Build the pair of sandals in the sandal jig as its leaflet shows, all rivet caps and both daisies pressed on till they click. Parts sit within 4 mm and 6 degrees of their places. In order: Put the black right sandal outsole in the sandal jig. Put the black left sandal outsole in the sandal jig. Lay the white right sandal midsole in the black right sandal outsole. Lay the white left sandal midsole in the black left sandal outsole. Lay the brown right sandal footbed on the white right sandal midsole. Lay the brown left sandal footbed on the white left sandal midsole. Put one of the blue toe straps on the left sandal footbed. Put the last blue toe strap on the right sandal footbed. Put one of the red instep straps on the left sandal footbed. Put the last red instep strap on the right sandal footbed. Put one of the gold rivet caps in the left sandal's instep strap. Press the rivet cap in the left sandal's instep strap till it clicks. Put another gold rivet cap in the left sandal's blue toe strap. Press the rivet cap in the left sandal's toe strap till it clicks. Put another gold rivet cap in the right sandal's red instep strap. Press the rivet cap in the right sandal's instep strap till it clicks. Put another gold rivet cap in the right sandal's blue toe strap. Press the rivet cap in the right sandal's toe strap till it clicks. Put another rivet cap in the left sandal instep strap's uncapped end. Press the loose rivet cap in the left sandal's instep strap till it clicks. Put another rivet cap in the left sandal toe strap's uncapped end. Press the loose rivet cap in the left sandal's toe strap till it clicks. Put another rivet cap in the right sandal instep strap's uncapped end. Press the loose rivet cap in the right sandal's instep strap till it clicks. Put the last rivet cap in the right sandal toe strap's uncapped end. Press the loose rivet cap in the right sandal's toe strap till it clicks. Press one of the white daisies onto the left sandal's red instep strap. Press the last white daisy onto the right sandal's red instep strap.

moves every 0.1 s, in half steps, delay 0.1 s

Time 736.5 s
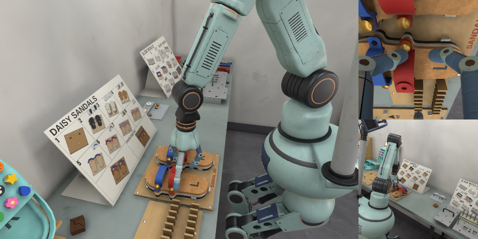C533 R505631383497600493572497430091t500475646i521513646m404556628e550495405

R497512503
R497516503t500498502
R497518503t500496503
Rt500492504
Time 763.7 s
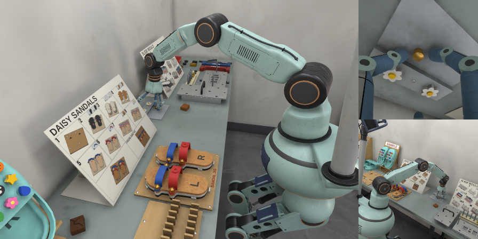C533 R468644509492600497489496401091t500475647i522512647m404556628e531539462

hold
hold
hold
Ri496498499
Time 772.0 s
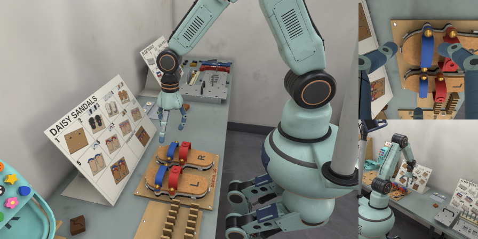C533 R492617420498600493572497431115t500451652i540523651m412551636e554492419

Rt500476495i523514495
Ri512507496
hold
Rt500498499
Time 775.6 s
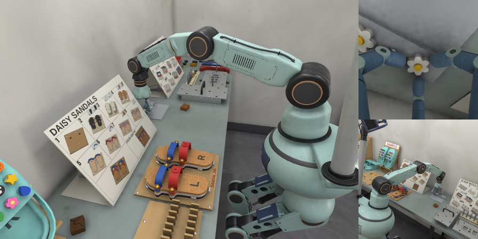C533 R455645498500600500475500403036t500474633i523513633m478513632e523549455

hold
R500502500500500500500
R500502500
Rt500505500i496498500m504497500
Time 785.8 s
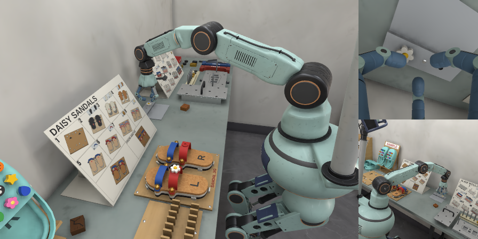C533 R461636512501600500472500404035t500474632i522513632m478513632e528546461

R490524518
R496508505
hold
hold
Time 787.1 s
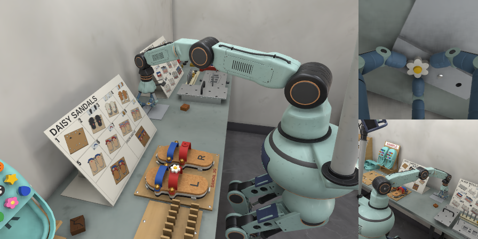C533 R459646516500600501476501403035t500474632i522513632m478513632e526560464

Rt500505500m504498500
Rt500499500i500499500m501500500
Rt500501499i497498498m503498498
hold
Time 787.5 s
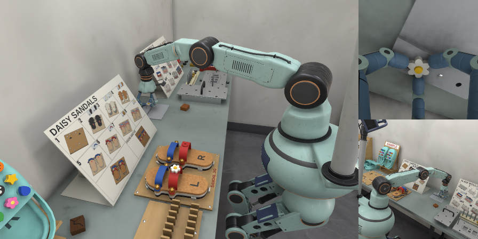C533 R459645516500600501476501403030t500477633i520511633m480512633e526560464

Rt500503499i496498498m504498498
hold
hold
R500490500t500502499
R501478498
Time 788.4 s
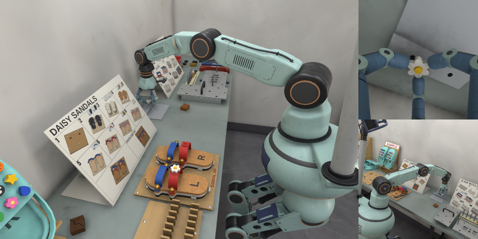C533 R461639513500600501471501404028t500478632i519511632m481511632e527552463

R540470410498536499500
R543474407497540500500
R543480407497540500500
R541480406498538499500
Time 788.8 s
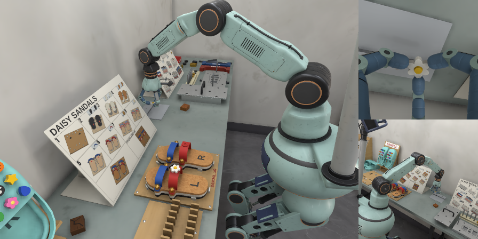C533 R469633493499600501446500416028t500478632i519511632m481511632e531528453

R541480406498538499500
R543480407498540499500
R544478406497540497500
R541478406497538497500m503497499
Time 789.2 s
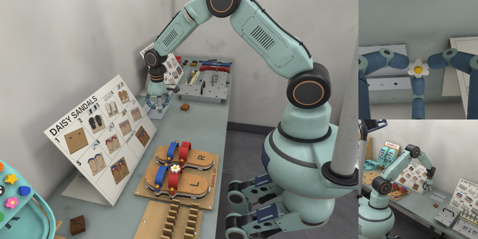C533 R478629472499600501423500436028t500478632i519511632m481511632e537512441

R540480408498538499500
R540480408498538499500
R541480406498540499500
R541480406498540499500
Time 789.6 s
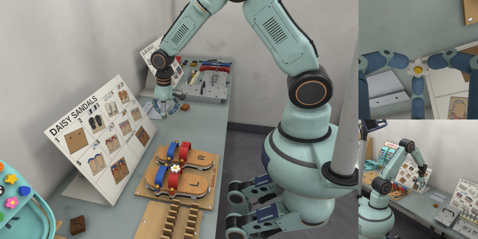C533 R487624451500600501408500461028t500478632i519511632m481511633e545501431

R541478406497540497500
R541478409497538497500
R541480406497538500500
R541480406497540500500
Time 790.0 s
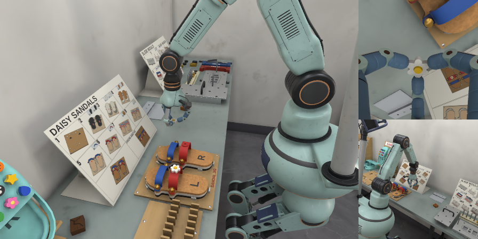C533 R496619431500600501400500491028t500478632i519511632m481511633e553493422

R540484408498538499500
R539490412498536499500
R528506434498528499500
R515520461498518499500
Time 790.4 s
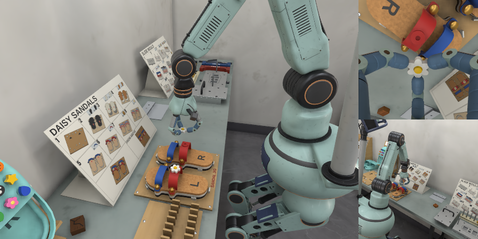C533 R505617411500600501402500518028t500478632i519511632m480511633e561488415

R504516483
R501506496
R500500500497500500500
hold
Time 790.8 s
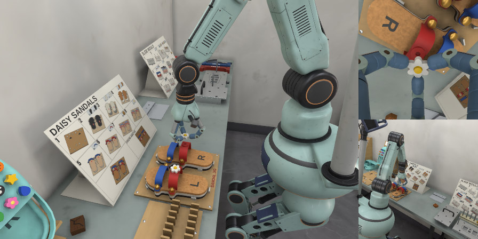C533 R506619408500600500403500524028t500478632i519511632m480511633e560489414

Ri498498500m504498498
R500504500
R500516500503498497500
R500528500507498495500
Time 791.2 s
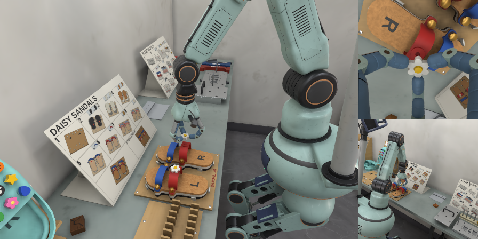C533 R506620408500600500403501524028t500478632i520511633m481511633e560489414

R498528499
R500522497
R500516500
R500514500
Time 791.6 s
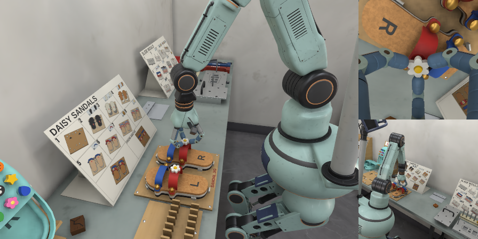C533 R506626408503600502403502523028t500478632i520511633m481511633e555492413

R500508500i496498498m503498498
hold
Rt500502499i498499499m502499499
hold
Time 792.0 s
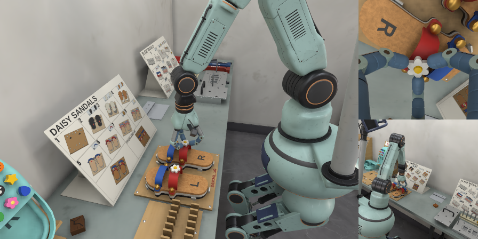C533 R506627408502600502403502523028t500478632i519511633m481511633e553493413

Ri497499498m503498498
R500504500t500505497i494497496m506496496
R500510500t500506497i492496495m508495495
R500512500t500506497m509495495
R500512500t500506497i492495496
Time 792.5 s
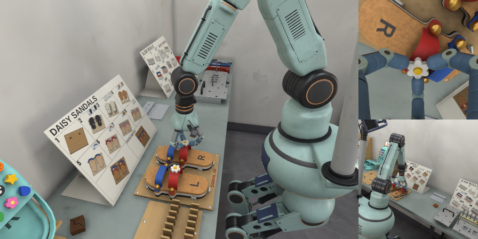C533 R506628408502600502403502523027t500478631i518510631m481510631e553493413

R500516500t500507497m510495495
R500518500i491495496m510494495
hold
Rm510495496
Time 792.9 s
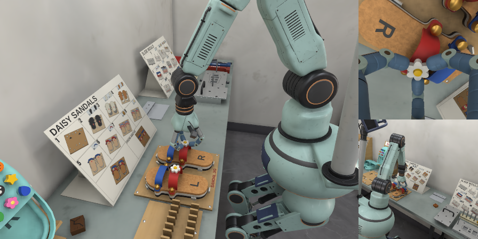C533 R506629408502600502403501523026t500479630i518510630m481510630e552493413

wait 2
R498508499t500503499i495497498m505497498
R498500499t500499500i499500500m500499500
R500494500t500498500i502501500m499501500
R500490500t500498500m498501500
hold
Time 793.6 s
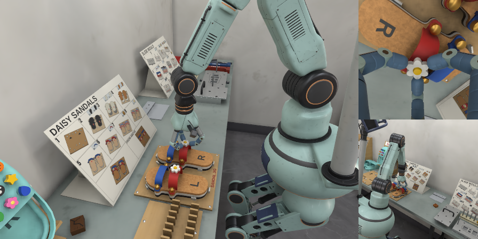C533 R506628408502600502403502523030t500476631i519511631m479511631e552493413

hold
Rt500499500i502501501m499501500
Rt500498501i503502502m499502501
R500496500t500494501i507504502m495504501
R500480500t500491508i516510515m485509515
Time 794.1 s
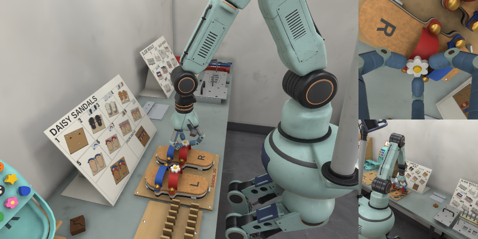C533 R506627408502600502403502523034t500474631i522512631m478512631e553493413

R501460498t500480514i517510513m483510513
R506440500t500480513i514508510m486508510
R511426499t500485508i509505504m491505504
R526426494
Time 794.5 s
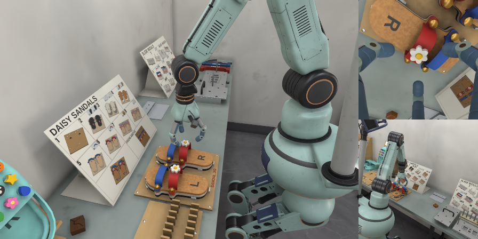C533 R507617408502600502403501523075t500454645i539522645m461522645e560489413

R543430490
R560440486
R566452485
R560462486
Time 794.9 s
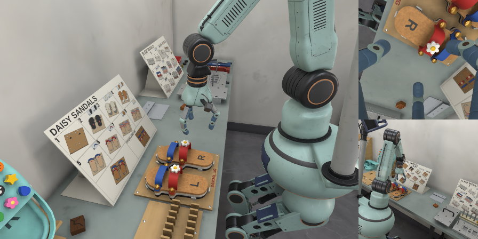C533 R517602405502600502403501523083t500450647i543525646m457525646e577482414

R549472489
R526484494
hold
hold
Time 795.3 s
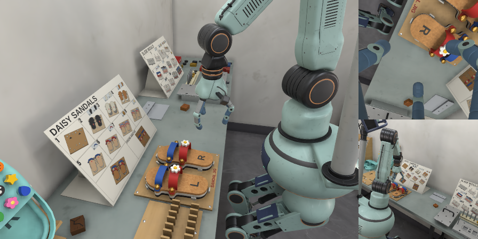C533 R525597403502600502403501523083t500450647i543525646m457525646e590479416

hold
hold
hold
hold
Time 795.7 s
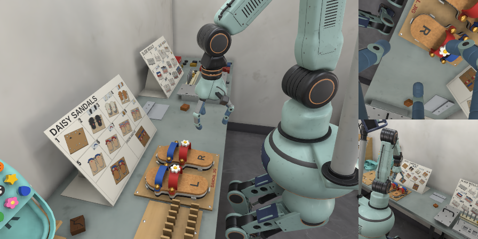C533 R525597403502600502403502523083t500450647i543525646m457525646e590479416

hold
hold
hold
hold
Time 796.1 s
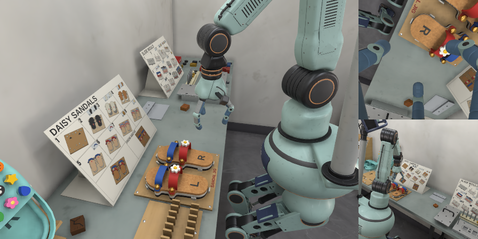C533 R525597403502600502403502523083t500450647i543525646m457525646e589479416

done
